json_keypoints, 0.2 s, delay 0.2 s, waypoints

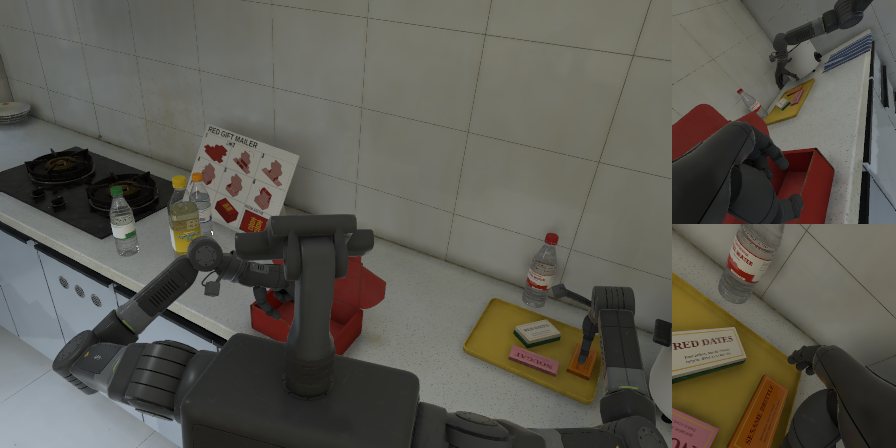R 611 -503 864, -1 0 -100, 95 -30 -1, 96, tips 15 -20 118, 21 114 120, 4 114 121, -13 115 117, -28 111 97. L 413 171 945, 11 -35 -93, -32 88 -36, 19, tips 15 -23 124, 16 -71 125, 6 -43 75, -10 -40 66, -21 -39 59. Base. Camera -428 -145 1702, 84 21 -51, 27 -96 4
{"right": {"points": [612.2, -502.8, 984.4, 556.2, -485.4, 864.7, 666.7, -520.5, 864.1], "thumb": [14.7, -20.2, 118.2], "index": [21.1, 114.0, 119.7], "middle": [3.8, 114.5, 120.6], "ring": [-12.6, 114.9, 116.9], "little": [-28.3, 111.3, 97.3]}, "left": {"points": [400.0, 212.8, 1056.4, 406.5, 188.1, 937.6, 418.8, 154.0, 951.7], "thumb": [15.2, -23.2, 124.0], "index": [15.5, -70.7, 125.0], "middle": [5.9, -43.5, 74.6], "ring": [-10.0, -40.0, 65.8], "little": [-21.5, -38.7, 59.5]}, "base": [0.0, 0.0, 0.000]}

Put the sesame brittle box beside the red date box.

{"right": {"points": [613.9, -498.5, 952.7, 557.8, -481.2, 833.0, 668.4, -516.1, 832.4], "thumb": [14.4, -21.1, 117.8], "index": [21.0, 114.3, 118.8], "middle": [3.9, 114.5, 120.3], "ring": [-12.6, 114.9, 116.6], "little": [-28.3, 111.5, 97.2]}, "left": {"points": [399.8, 213.4, 1056.2, 406.6, 188.5, 937.3, 418.7, 154.3, 951.6], "thumb": [15.4, -24.4, 124.2], "index": [15.3, -71.4, 125.0], "middle": [5.5, -44.1, 76.2], "ring": [-10.0, -40.0, 65.7], "little": [-20.7, -38.6, 57.7]}, "base": [0.1, -0.4, 0.000]}
